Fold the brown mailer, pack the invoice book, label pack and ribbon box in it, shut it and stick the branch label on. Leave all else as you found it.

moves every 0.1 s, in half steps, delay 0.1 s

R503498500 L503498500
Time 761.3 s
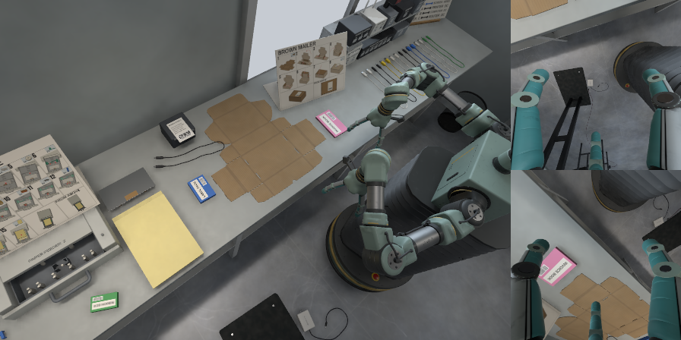C561 R655753445500600500440500420142t500418647i571541647m429541647e707709491 L615744364500600500560500580142t500582647i571459647m429459647e621708298

hold
hold
L503496500
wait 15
B502502499
B507508497
B515517493
B523526490
B530534487
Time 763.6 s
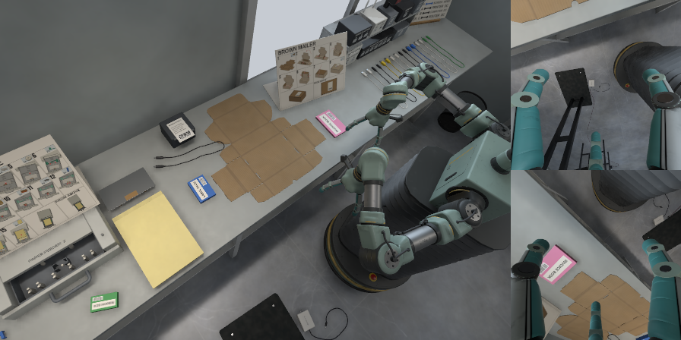C561 R652753445500600500439500421142t500418647i571541647m429541647e704709490 L611743364500600500561500579142t500582647i571459647m429459647e616708298

B536541484
B541547482
B545550480
B547553479
B548554478
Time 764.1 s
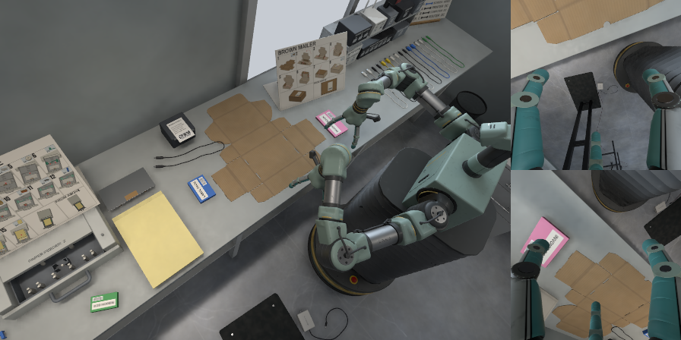C561 R629753445500600500435500424142t500418647i571541647m429541647e683709487 L584744366500600500565500576142t500582647i571459647m429459647e585708300

B548554479
B547552479
B544549481
B539544482
B534538485
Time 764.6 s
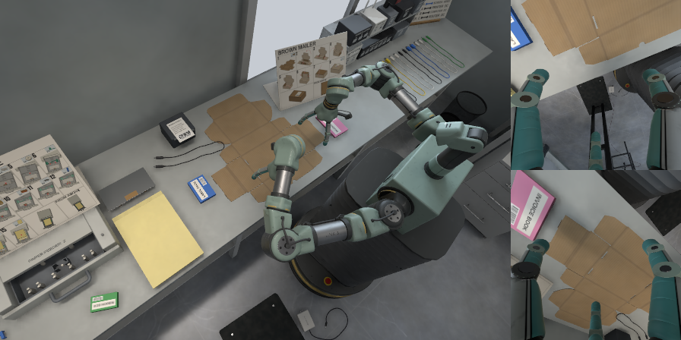C561 R600753446500600500430500429142t500418647i571541647m429541647e657709485 L549744371500600500570500571142t500582647i571459647m429459647e546708306

B527531488
B520523491
B512514495
hold
hold
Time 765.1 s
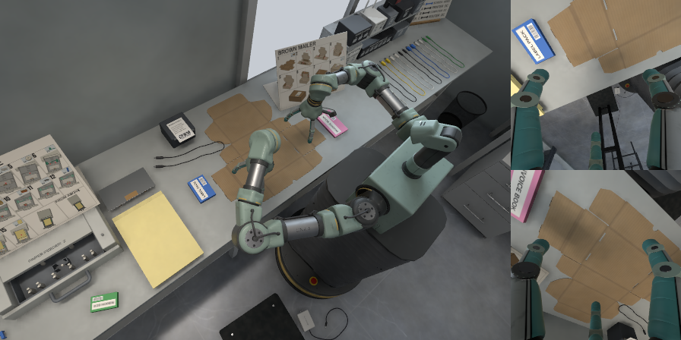C561 R584753448501600500427500432142t500418647i571541647m429541647e643709485 L530744375501600500573500568142t500582647i571459647m429459647e524708310

hold
L503498500
hold
hold
hold
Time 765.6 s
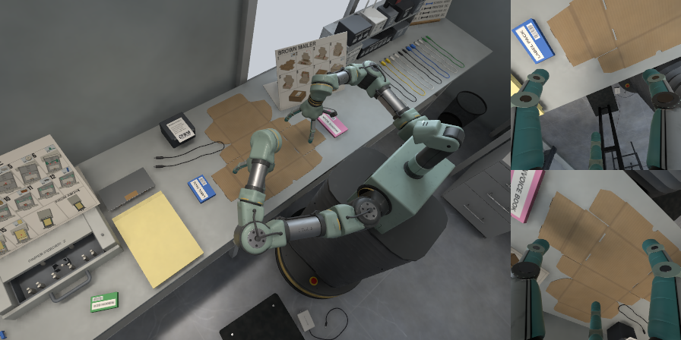C561 R584753448500600500427500432142t500418647i571541647m429541647e643709484 L530744375500600500573500568142t500582647i571459647m429459647e524708310

hold
hold
hold
hold
hold
R511498500t500506500i495497500m505497500 L503500500500474500500t500494500i495503500m505503500
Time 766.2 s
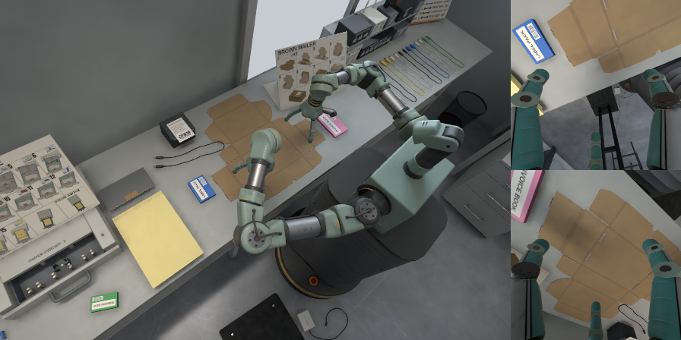C561 R584753448500600500427500432142t500418647i571541647m429541647e643709484 L530744375500600500573500568142t500582647i571459647m429459647e524708310

R521496499500502500500t500512500i490494500m510494500 L503500503500450500500t500488500i489506500m511506500
R530496499i490494500m510494500 L504502504500428500500t500488500i490506500m510506500
R531494498t500509499i491495499m509495499 L503502506500418500500t500491500i491505500m509505500
R531496498500502500500t500506500i491495500m509495500 L503504506500414500500t500494500i491506500m509506500
R531494498t500506500i490495500m510495500 L501504504500412500500t500495500i490506500m510506500
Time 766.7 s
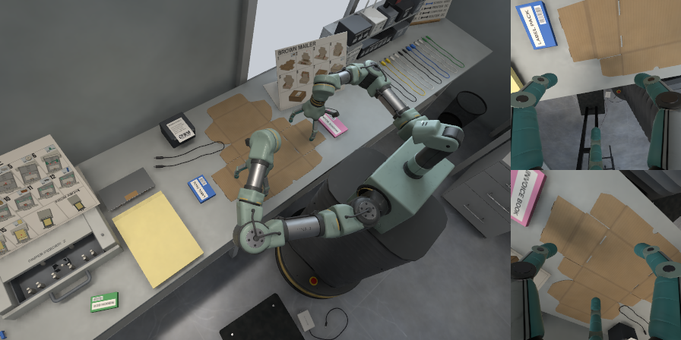C561 R587753448500600500426500432122t500430647i560534647m440534647e645709486 L530744376500600500550500586122t500569647i560465647m440465647e524710310

R533496499500502500500t500506500i490494500m510494500 L501504504500414500500t500495500i490506500m510505500
R533494499500502500500t500507500i490494500m510494500 L503504503499414501500t500494500i490505500m510505500e497508508
R533496499t500507500i490494500m510494500 L503504506499414501500t500493500i490505500m510506500
R533496499500502500500t500508500i490494500m510494500 L503504506499414501500t500492500i490506500m510506500e498498507
R533496499500504500500t500508500i490494496m510494496 L503504506500412500500t500491500i490506497m510506497
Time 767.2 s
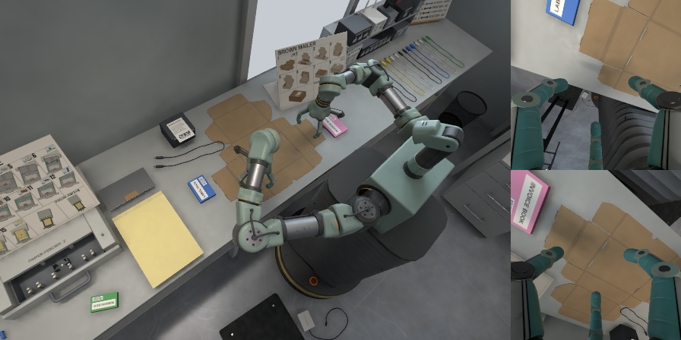C561 R592752448500600500426500433097t500439647i547527647m453527647e648710488 L530745377500600500502500600097t500562647i547473647m453472647e523712312

R533496499t500509500i490494492m510494492 L501504504500412500500t500491500i490506492m510506492
R531494498t500509500i489494488m511494488 L501502504500412500500t500491500i490506489m510506489e498502507
R533494499500502500500t500510498i490494489m510494489 L501504504500414500500t500491499i490506488m510506488
R531494498500502500500t500512492i496498494m504498494 L503504506500414500500t500489493i496502494m504502494
R533494499t500512489i497498497m503498497 L504504504500414500500t500488489i497502496m503502496e498502507
